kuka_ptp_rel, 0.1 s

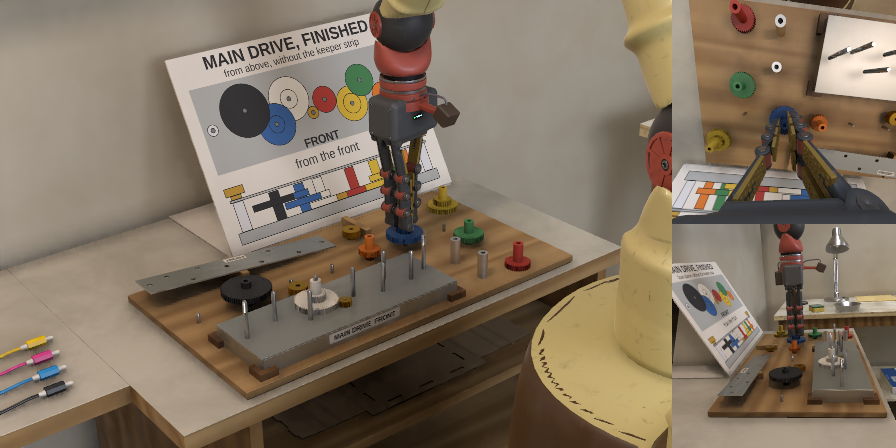R joints 31 32 28 81 0 39 -23, 568 -327 64, -1 0 -100, 15 99 0, 11. Torso joints 267. Camera -222 885 732, 54 -72 -43, -81 -59 -3

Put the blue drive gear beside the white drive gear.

PTP_REL {A1 -0.05, A2 -1.40, A3 -0.48, A4 0.56, A5 0.00, A6 1.31, A7 0.05}
GRIP(0.4)
